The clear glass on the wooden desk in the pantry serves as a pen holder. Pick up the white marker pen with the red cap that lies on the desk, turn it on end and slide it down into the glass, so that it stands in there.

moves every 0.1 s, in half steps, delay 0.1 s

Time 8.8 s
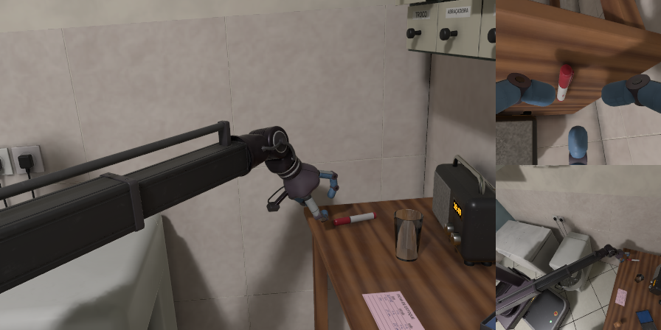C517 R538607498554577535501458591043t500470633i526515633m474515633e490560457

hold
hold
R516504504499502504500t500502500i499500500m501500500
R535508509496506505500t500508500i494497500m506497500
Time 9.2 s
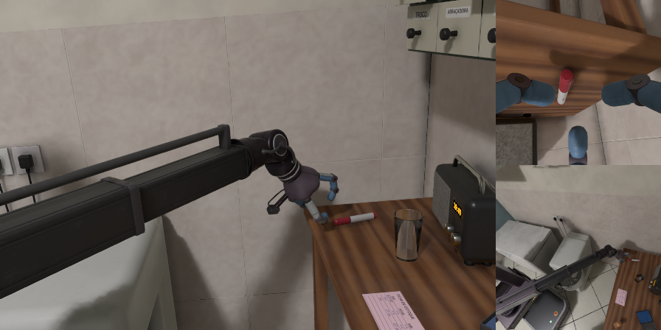C517 R538609498554577535501458591043t500470633i526515633m474515633e490561457

R558512516495510507500t500513500i490494500m511494500
R570512518495514509500t500512500i490494500m511494500
R565510516496512509500t500506500i492496500m507496500
R551508513497510507500t500501497i494497496m506497496
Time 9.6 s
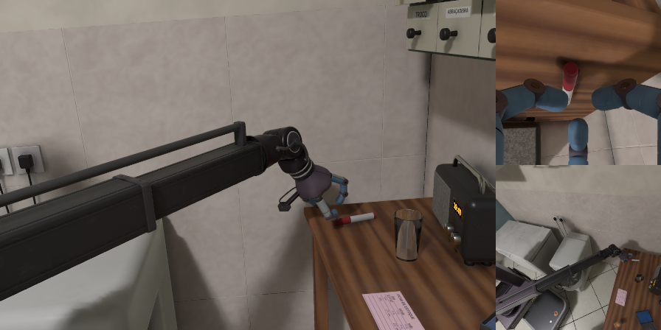C517 R547610500552580530507460592021t500483633i517510633m484509633e497561461

R529504509t500498500i498499500m502499500
Rt500502500i497498500m502499500
R504500501
Rt500502499i497498499m503498499
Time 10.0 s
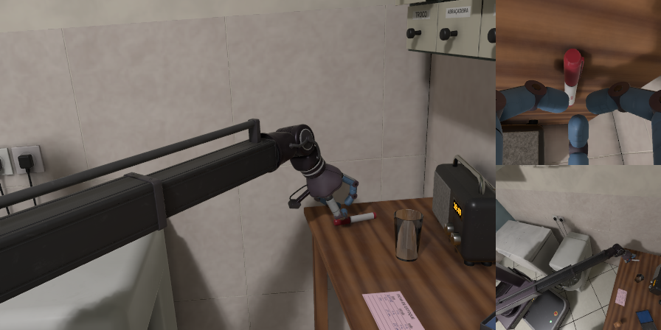C517 R552611501551581528511461592015t500483633i513508632m487508632e504561465

Rt500508495i489494492m512493492
Rt500502499i498499499m502499499
Rt500505498i494497497m505497497
R500500500t500497503i505503504m495503504
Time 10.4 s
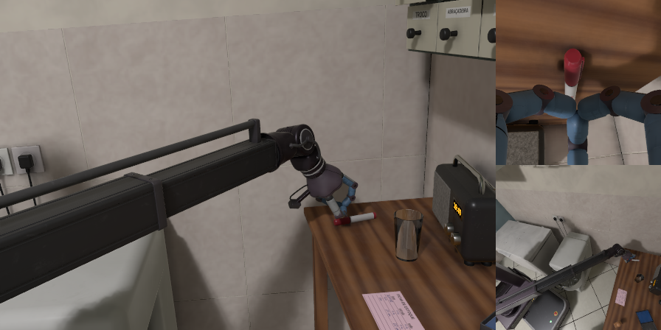C517 R552611501551581528511461592003t500489630i508505629m492504629e504561465

R500502500m496503503
R500504500
R500506500
R500508500
R500508500
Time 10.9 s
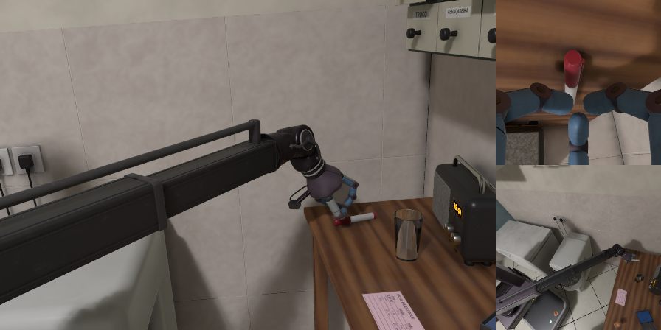C517 R552612501551581528511461592011t500486632i512507632m489507632e504562465

R500510500
R500510500
R500512500
R500512500
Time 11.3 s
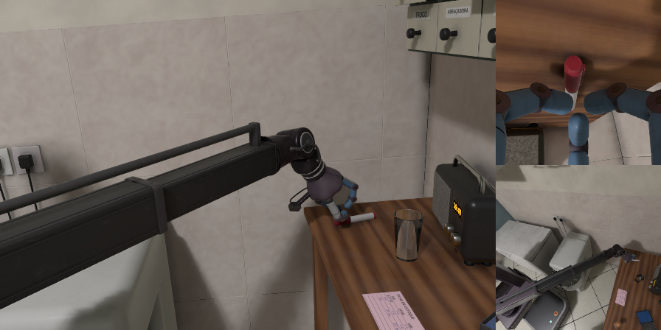C517 R552613501551581528511461592012t500486632i512507633m488507632e504563465

R500514500
R500514500
R501514498
R501512498
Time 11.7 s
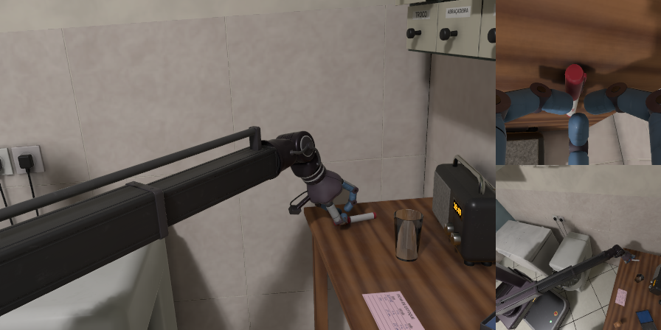C517 R552615501551581528511461592012t500486632i512507633m488507632e504565465

R501512498
R499498502e500498500
hold
Rt500496504
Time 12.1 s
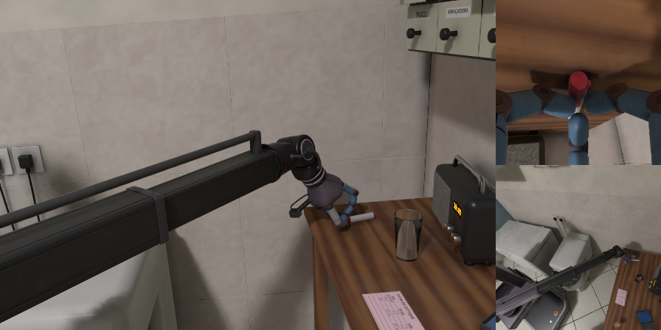C517 R552617501551581528511461592010t500489630i512507633m488507632e504567465

R500496500
Rt500497502
hold
R500502496
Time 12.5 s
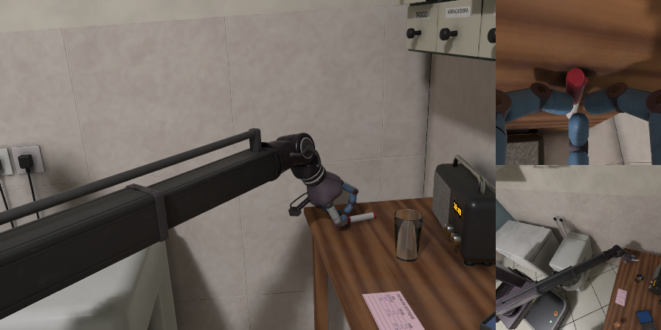C517 R552616501551581528511461592011t500486632i512507633m488507632e504566465

R499504491499500502500t500498502
R497504480499500504500
R497502467t500501500
R495500451t500502499
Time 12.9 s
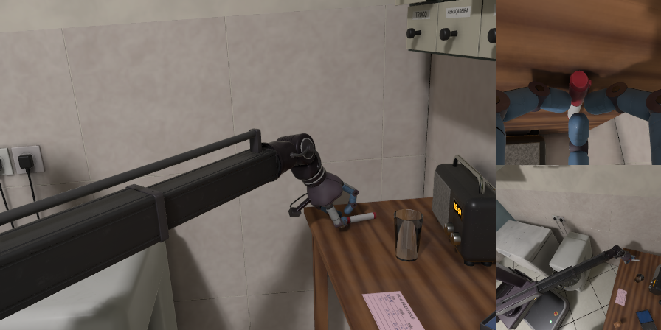C517 R552617500550582528511462592013t500484634i512507633m488507632e504566464

R493500440
R491500433t500501499
R490500430i501499501
R490500430
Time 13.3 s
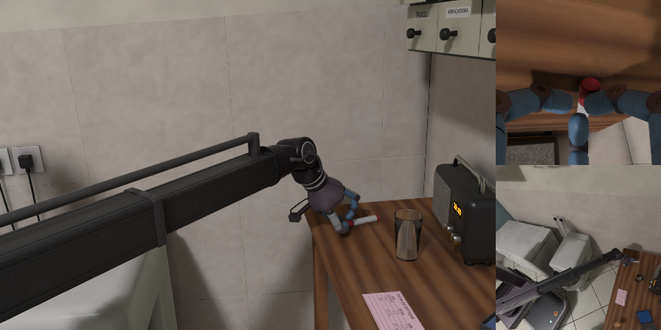C517 R551617493550582528512462592011t500486633i511508632m488507632e503566456

R490500430
R490500430
R490500430
R492500437
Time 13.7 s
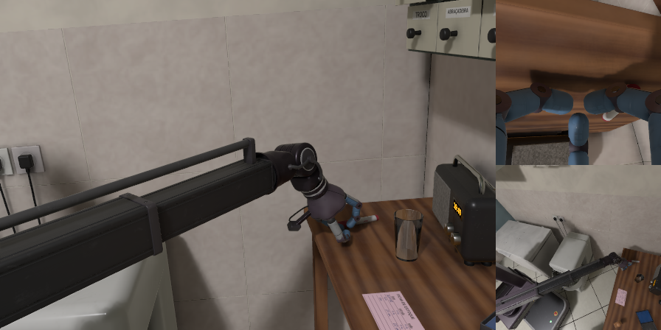C517 R549617482550582528512462592011t500486633i512507633m488507632e501566446

R492500448
R496500464
hold
hold
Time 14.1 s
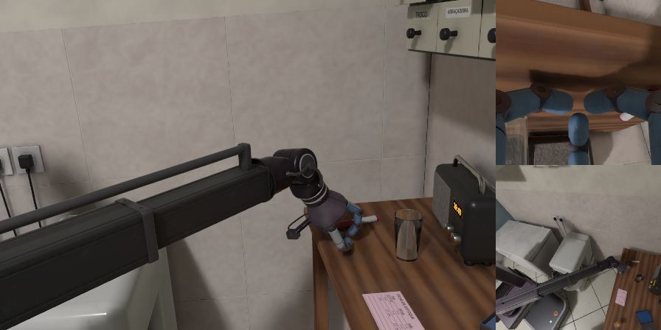C517 R548617472550582528512462592011t500486633i512507633m488507632e499566437

R501500498
hold
hold
R505492521502500494500t500499500i501500500m499500500
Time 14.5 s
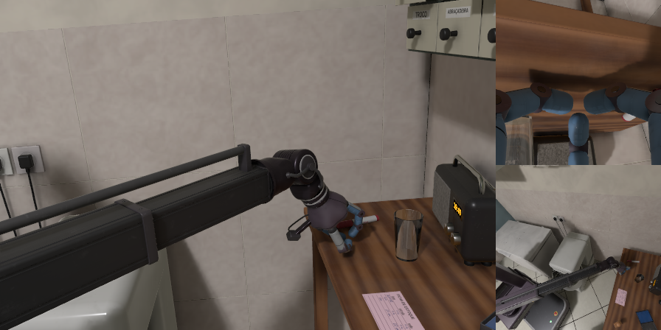C517 R548617471550582528512462592011t500486633i512507633m488507632e499566436

R512486547502502488500t500493500i506503500m494503500
R520478578503502482500t500491500i508505500m492504500
R523476596503502480500i507504500
R522478605501502481500
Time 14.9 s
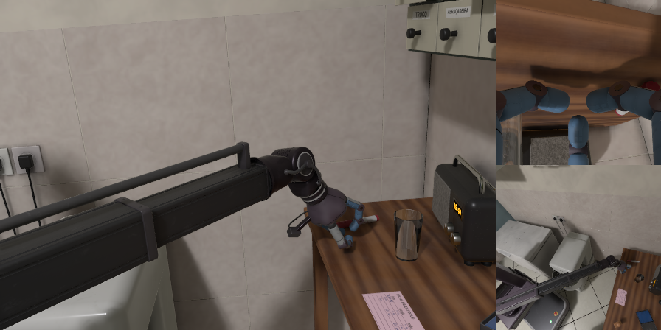C517 R549615476554579528510461591021t500481633i516509633m484509632e499566441

R517486603497502486500
R511494583494502493500
R504502563494502500500
R502504535
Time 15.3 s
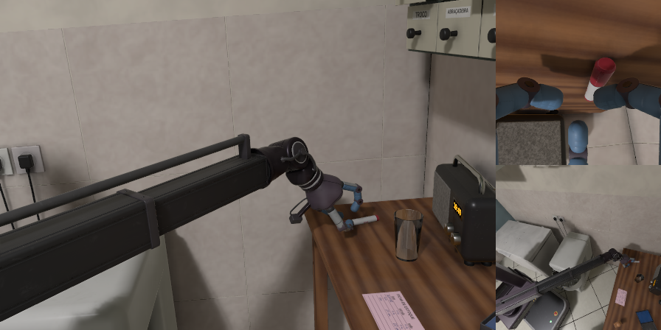C517 R553612492561575527508461592029t500477633i520511633m481511632e499566457

R500502517497500501500
hold
hold
hold
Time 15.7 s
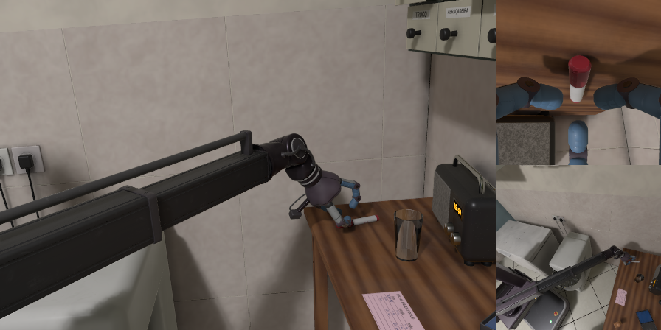C517 R553613497560576525509463592029t500477633i520511633m480511632e500566463

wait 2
R500502500
R500504500
R500508500
R500508500
R500512500
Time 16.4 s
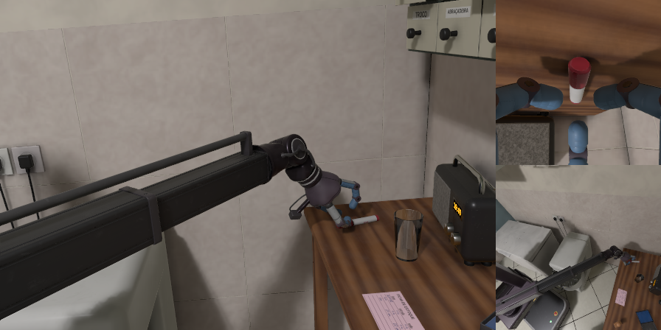C517 R553614497560576525508463592029t500477633i520511633m480511632e500567463

R500512500
R500512500
R500512500
R501512498
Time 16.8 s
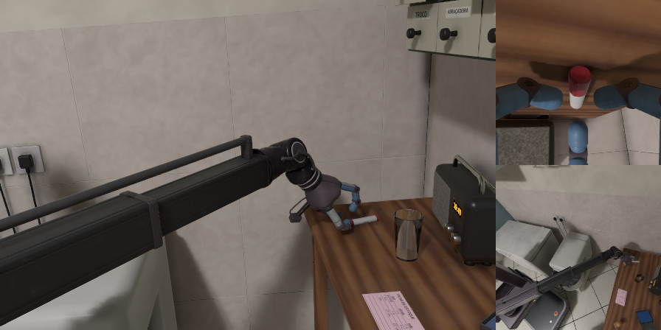C517 R553615497560576525508463592029t500477633i520511633m480511632e500569463

R501512498
R501514498
R500512500
R500512500
